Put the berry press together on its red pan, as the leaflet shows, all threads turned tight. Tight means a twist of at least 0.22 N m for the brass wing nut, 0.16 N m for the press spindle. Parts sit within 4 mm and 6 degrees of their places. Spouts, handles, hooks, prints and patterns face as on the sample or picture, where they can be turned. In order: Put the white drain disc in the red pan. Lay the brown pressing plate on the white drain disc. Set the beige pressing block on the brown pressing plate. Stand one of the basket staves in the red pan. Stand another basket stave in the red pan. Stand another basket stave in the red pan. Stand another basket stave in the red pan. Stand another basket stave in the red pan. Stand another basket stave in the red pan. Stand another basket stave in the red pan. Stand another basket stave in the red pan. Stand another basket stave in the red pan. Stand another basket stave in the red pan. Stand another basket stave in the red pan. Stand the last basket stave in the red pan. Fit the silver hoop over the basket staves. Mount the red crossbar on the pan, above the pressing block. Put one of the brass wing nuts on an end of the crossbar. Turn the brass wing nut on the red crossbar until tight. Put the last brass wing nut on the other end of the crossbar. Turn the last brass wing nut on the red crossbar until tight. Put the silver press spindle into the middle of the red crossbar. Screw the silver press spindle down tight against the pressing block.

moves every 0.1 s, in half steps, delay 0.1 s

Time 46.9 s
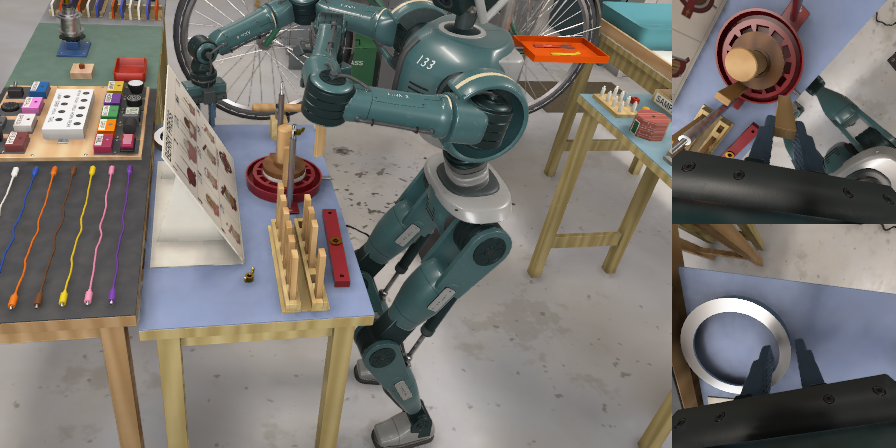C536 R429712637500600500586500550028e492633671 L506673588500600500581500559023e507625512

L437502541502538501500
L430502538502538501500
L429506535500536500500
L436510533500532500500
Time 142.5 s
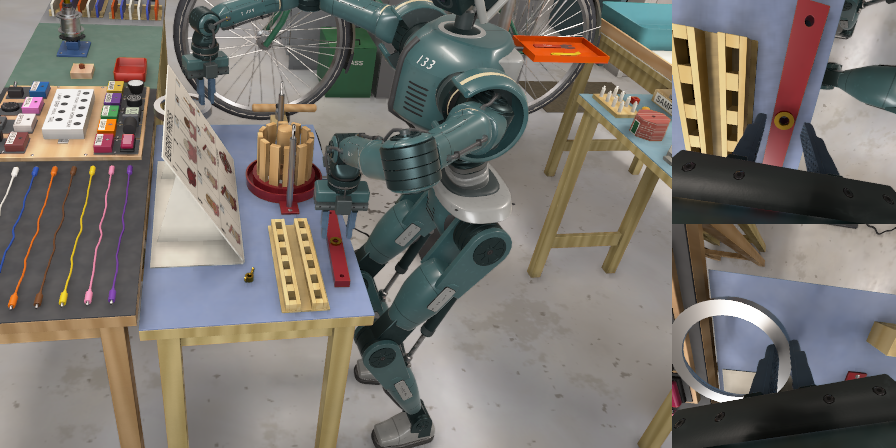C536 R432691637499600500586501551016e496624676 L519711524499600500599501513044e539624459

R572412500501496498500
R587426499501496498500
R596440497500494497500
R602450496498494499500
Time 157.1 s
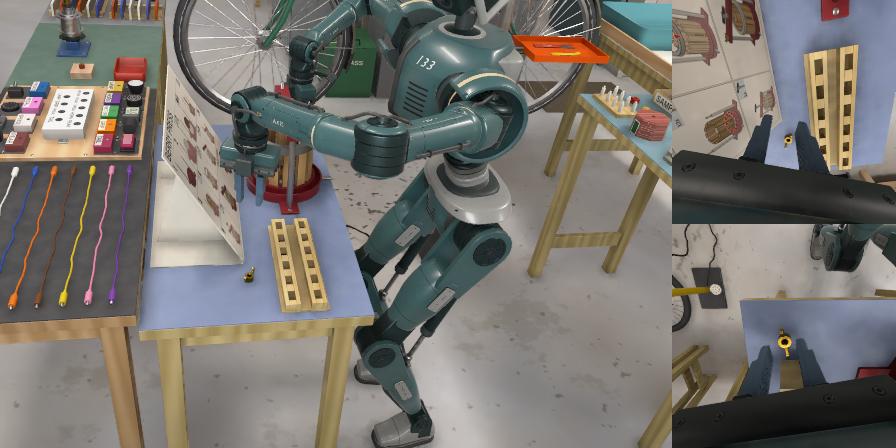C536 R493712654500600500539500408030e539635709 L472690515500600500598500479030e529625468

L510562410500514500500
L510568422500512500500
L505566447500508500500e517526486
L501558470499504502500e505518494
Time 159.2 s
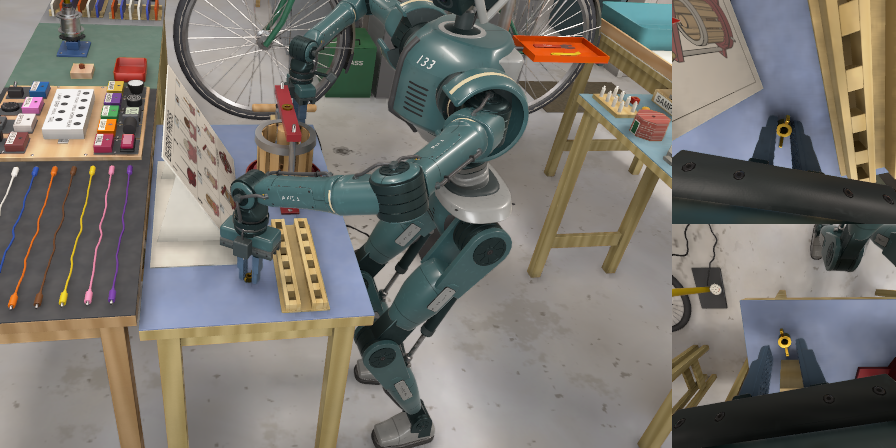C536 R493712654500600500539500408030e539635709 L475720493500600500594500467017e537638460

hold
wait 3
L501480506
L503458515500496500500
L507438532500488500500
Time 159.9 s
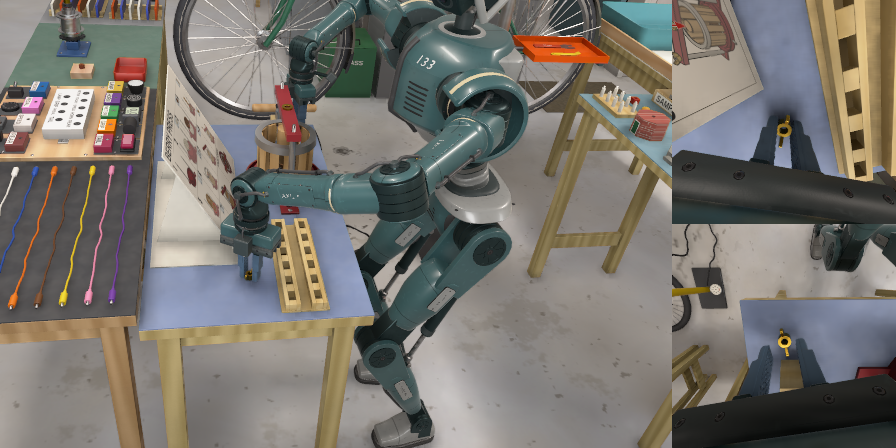C536 R493712654500600500539500408030e539635709 L475717493500600500594500467017e537638460

L513432547501484498500e497466503
L514426561500480500500e491460508
L517426571500476500500
L518428575500474500500
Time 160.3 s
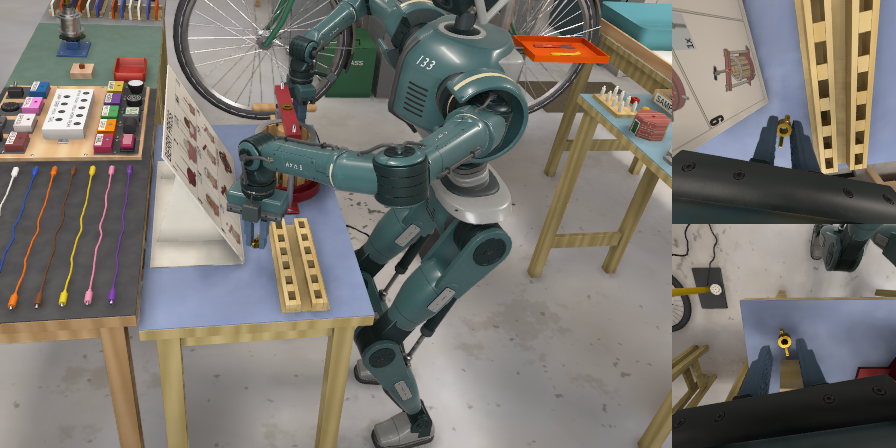C536 R493712654500600500539501408030e539635709 L478703504500600500598500479017e537631461

L520430576501474498500
L522432578501474498500
L520432579501474498500
L519432581500474500500e469460537
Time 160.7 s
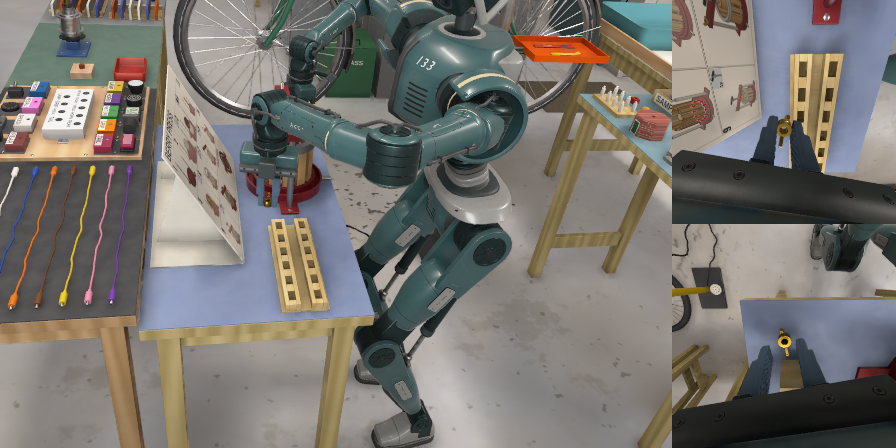C536 R493712654500600500539500408030e539636709 L481690518500600500600500496017e533625465

L519432578500474500500e471454541
L520432576500474500500e473456542
L520432579501472498500e473458548
L520434579501472498500e475456552
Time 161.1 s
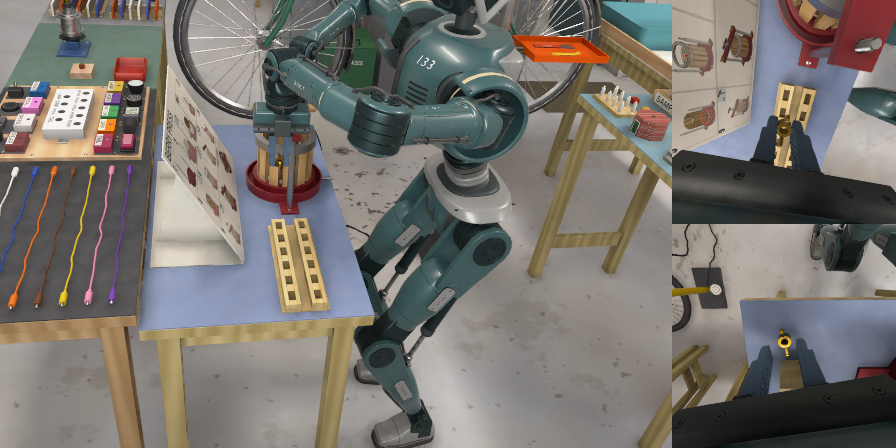C536 R493712654500600500539500408030e539635709 L486673537500600500599500517017e527616473

L520438579500474500500
L519446578500474500500
L518458572500476500500
L512484551501482498500
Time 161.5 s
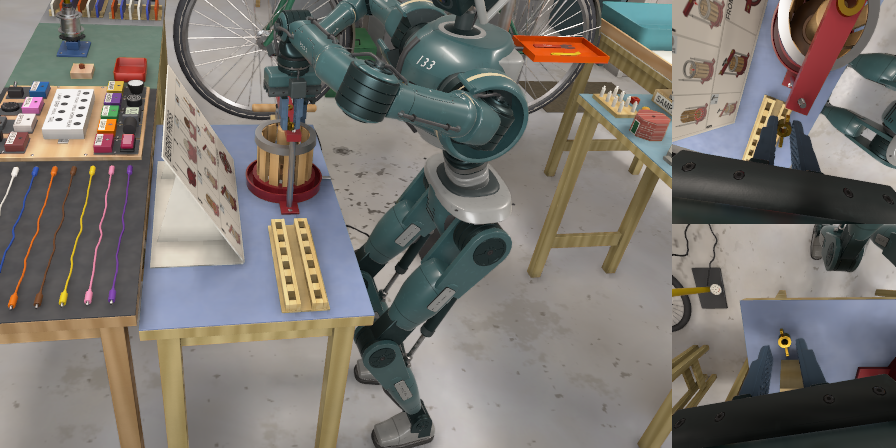C536 R493712654500600500539500408030e539635709 L490661554500600500593500536017e522607484

L507506529500490500500
L503514513500494500500
L502508507
hold
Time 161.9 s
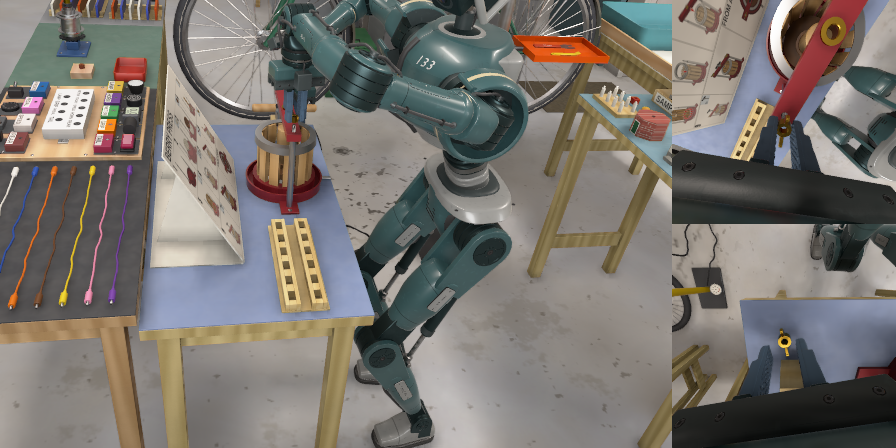C536 R493712654500600500539500408030e539635709 L491661559500600500590500543017e519606490

hold
hold
L498508499
L498516499
L500518500
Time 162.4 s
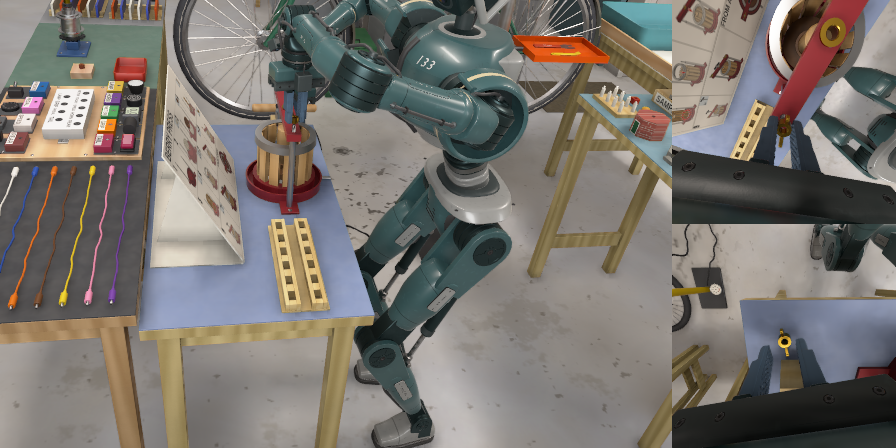C536 R493712654500600500539500408030e539635709 L491662560500600500590500543017e519606491

L500516500502500501500
L500516500
L500514500e500500500
L500510500
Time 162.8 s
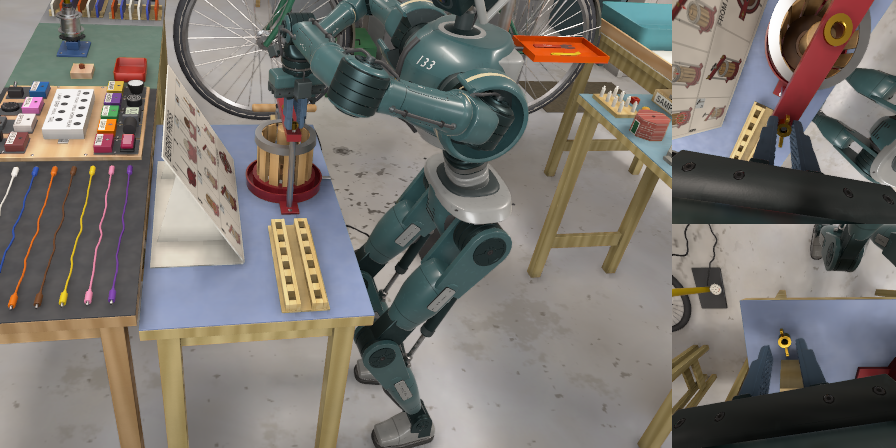C536 R493712654500600500539500408030e539635709 L491666560500600500590500543017e518608490

L500504500500508500500
L500504500500542500500
L500504500500580500500
L500504500500600500500e494518498
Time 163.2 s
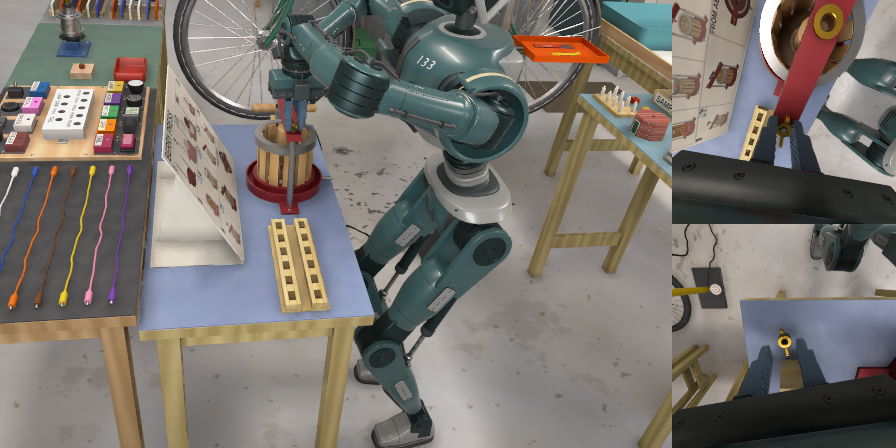C536 R493712654500600500539500408030e539635709 L491666560500600500597500525017e518608490

L500504500500604500500
L498504499500606500500
L498504499500598500500
L498504499500564500500
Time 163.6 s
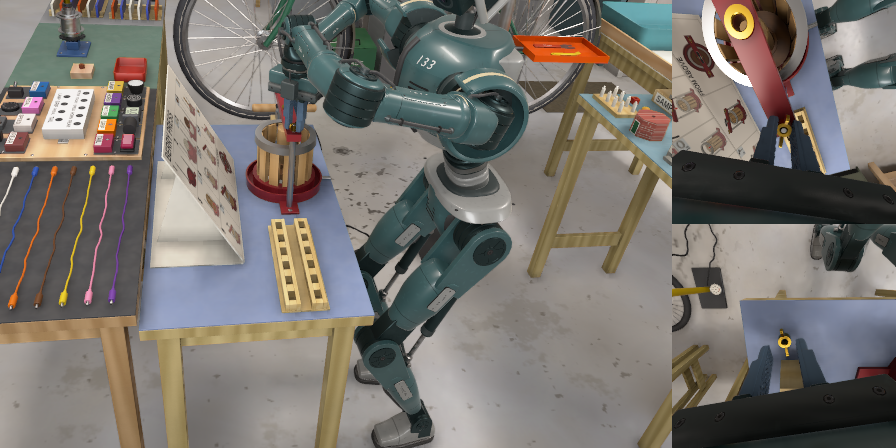C536 R493712654500600500539500408030e539635709 L491666560500600500592500461017e517612489

hold
hold
hold
L500500500
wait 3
L500500500500500500525
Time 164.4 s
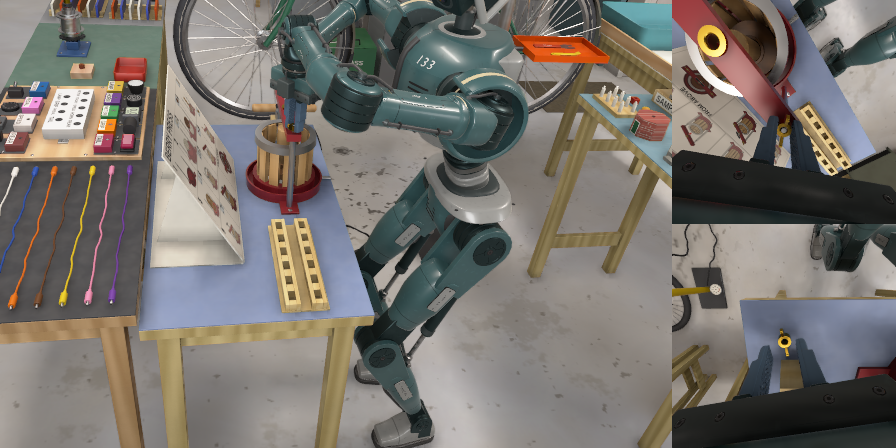C536 R493712654500600500539500408030e539635709 L491666560500600500578500438017e516614489

hold
hold
hold
hold
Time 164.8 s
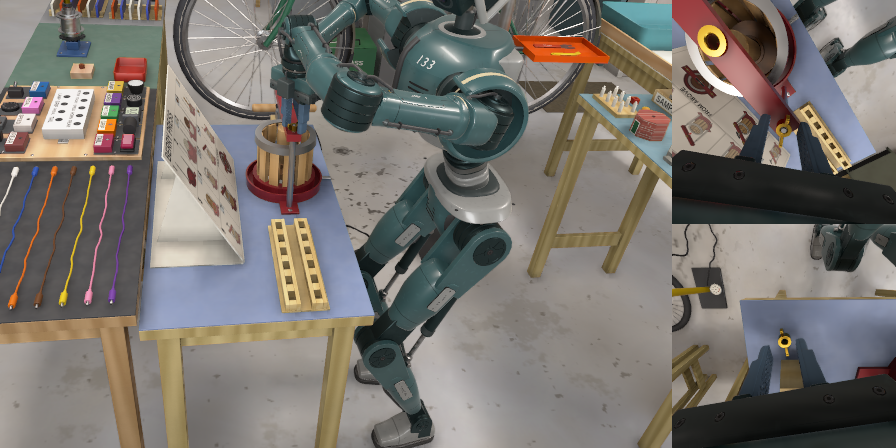C536 R493712654500600500539500408030e539635709 L491666560500600500578500438039e516614489

hold
L497500500
L492498504
L483496502500498500500
L472496487500492500500
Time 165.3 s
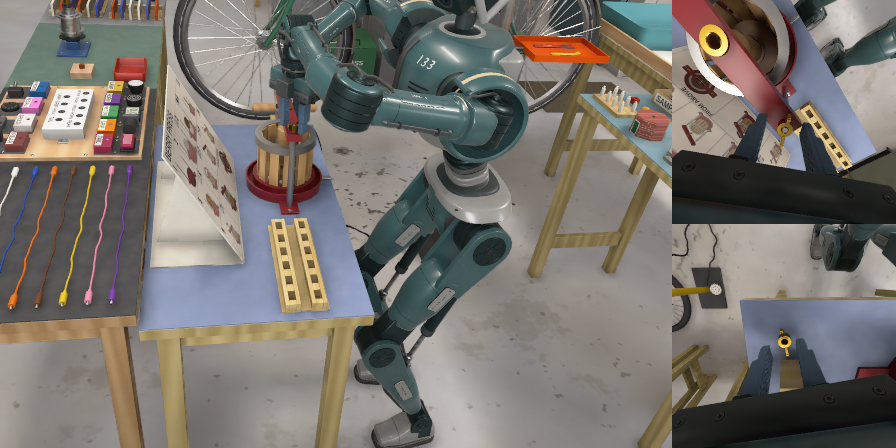C536 R493712654500600500539500408030e539635709 L491666560500600500578500438042e516614490

L461500481500486500500
L458502494500482500500
L463502513500482500500
L474500528500482500500
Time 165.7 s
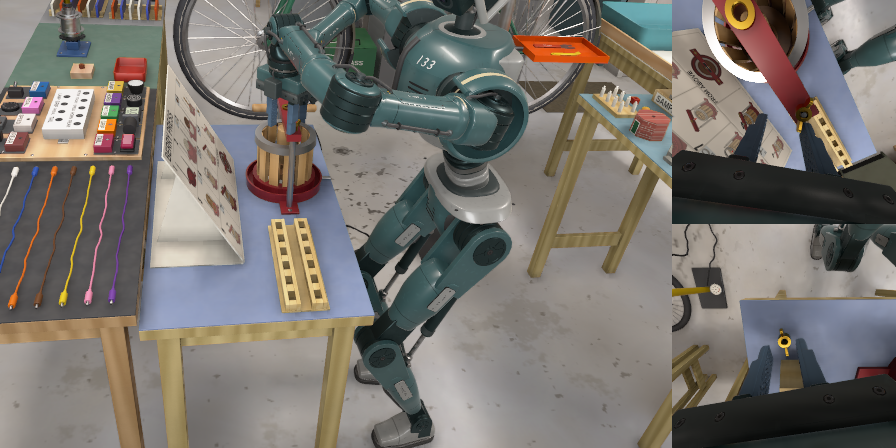C536 R493712654500600500539501408030e539635709 L484666557501600500583500445042e515615490

L491500536500482500500
L511500546502484501500
L527500543502484501500e495486525
L538500526500482500500
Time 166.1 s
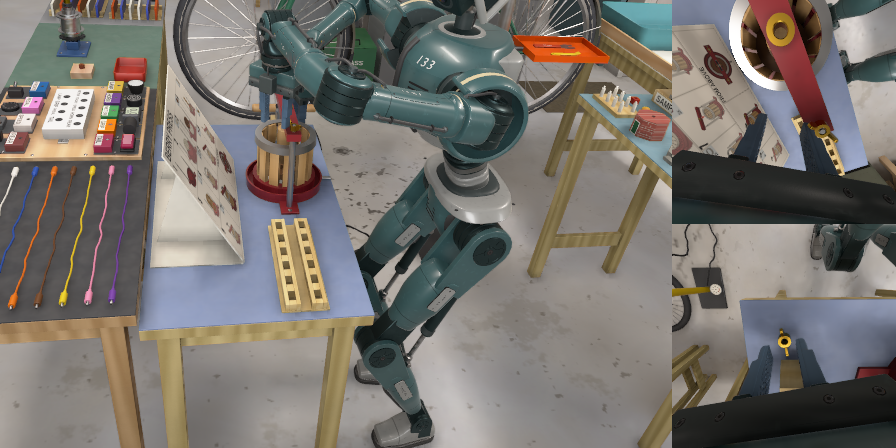C536 R493712654500600500539500408030e539635709 L481666564501600500590499456042e513615497

L538500501500482500500
L535500482500482500500
L525500466501482498500
L508500450500482500500
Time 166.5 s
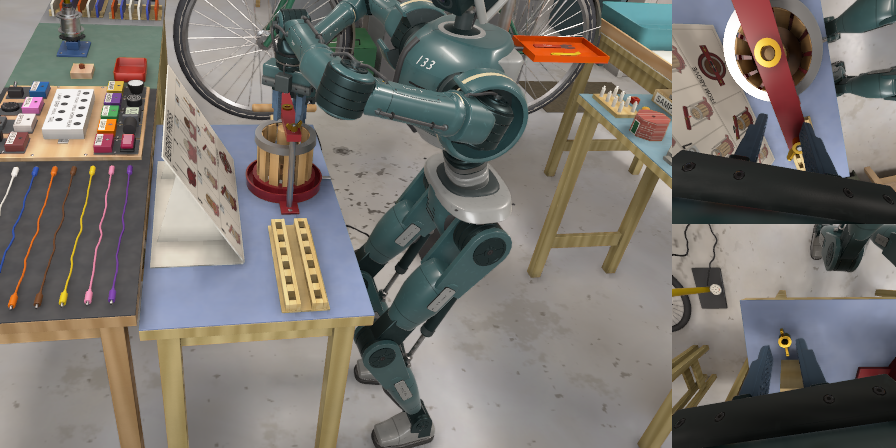C536 R493712654500600500539500408030e539635709 L488666566500600500594500467041e514613496

L490500443500482500500
L477502450498482499500
L469502469498484499500
L461500491500484500500
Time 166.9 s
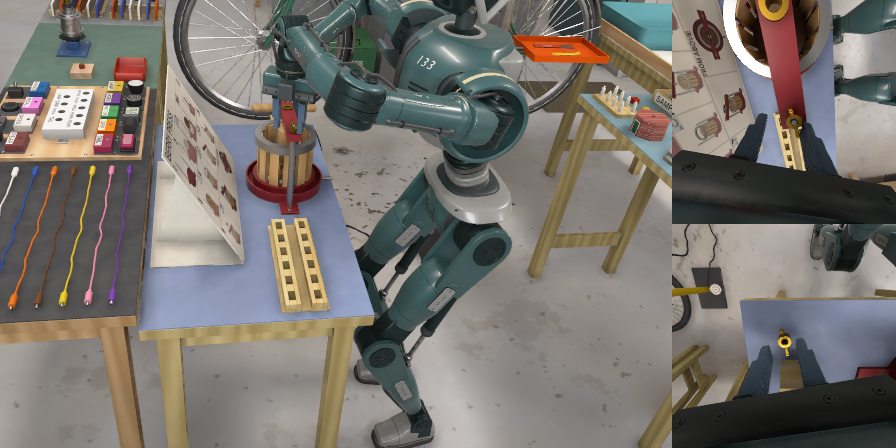C536 R493712654500600500539500408030e539635709 L488666556500600501598500480042e517613488

L461500509500484500500
L470500527500482500500e485494534
L486500543499482502500e485488540
L502500548500482503500e488488537
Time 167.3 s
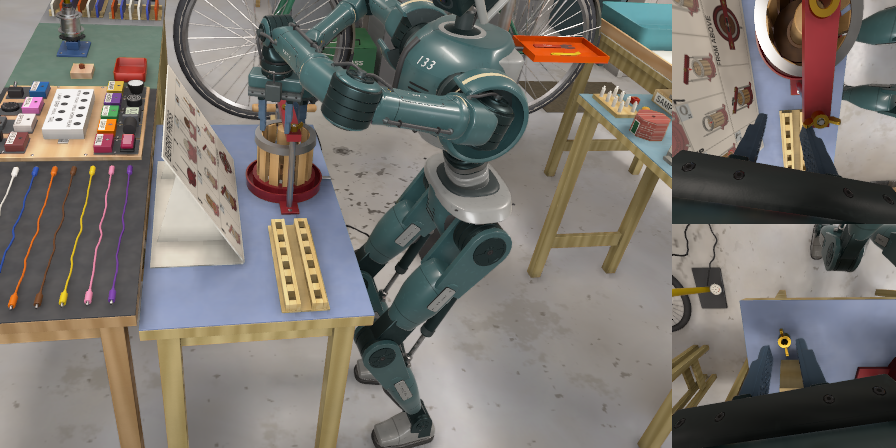C536 R493712654500600500539501408030e539635709 L481666557501600501600499492042e516614491

L517500542502482501500
L532500524500482500500
L539500503500484500500
L537500487500484500500
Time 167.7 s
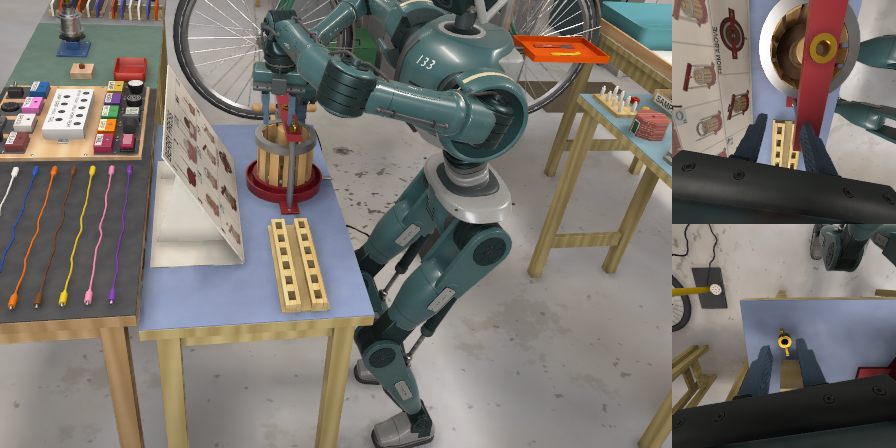C536 R493712654500600500539500408030e539635709 L483666565500600500600500505041e514612496

L530500470501482498500
L518500450500482500500
L506500440500482500500
L486500447500482500500
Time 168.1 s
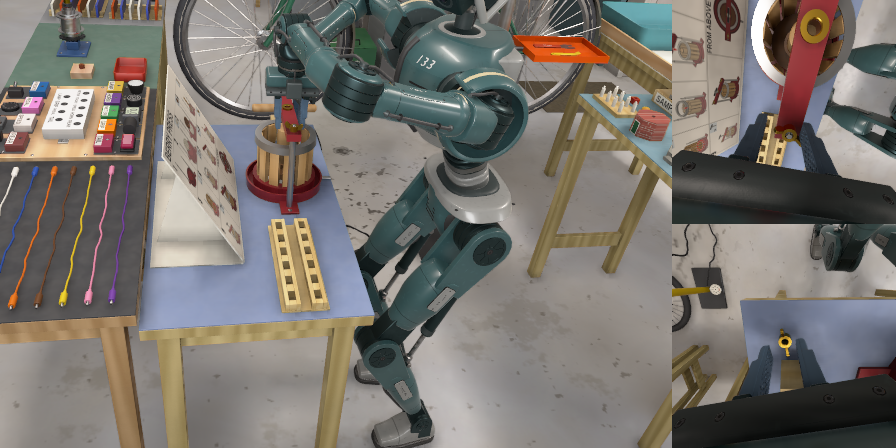C536 R493712654500600500539500408030e539635709 L489666559500600501598500517042e517611490

L473502467500484500500e509498486
L463502488498484499500
L462500505500482500500
L466500529500482500500
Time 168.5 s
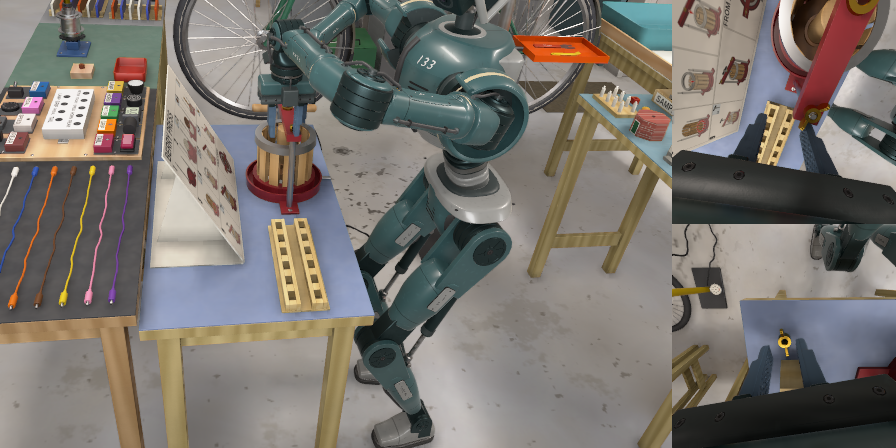C536 R493712654500600500539500408030e539635709 L485667552500600501596499530042e519611485

L476500545500484500500
L492500548499484502500
L511502537500482503500
L531500523502482501500
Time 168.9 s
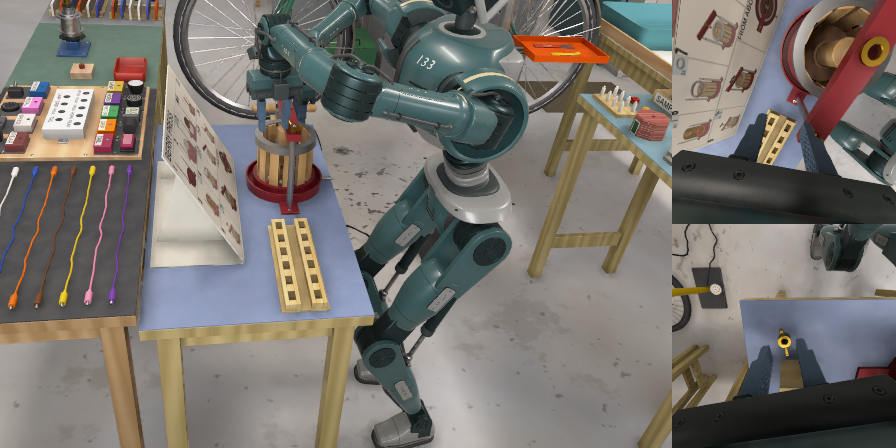C536 R493712654500600500539500408030e539635709 L480667559501600500591499541042e515611493

L540500508501482498500
L543500489501482498500e516486477
L538500477500486500460
L524500484
